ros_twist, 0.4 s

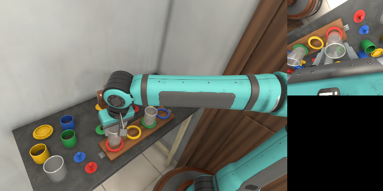R 388 342 118, 18 0 -98, 0 100 0, 57. Camera 32 492 613, 62 -46 -63, -51 -85 12

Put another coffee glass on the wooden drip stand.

twist: {linear: {x: 0.000, y: -0.001, z: -0.031}, angular: {x: 0.00, y: 0.00, z: 0.00}}
gripper: {position: 0.047}
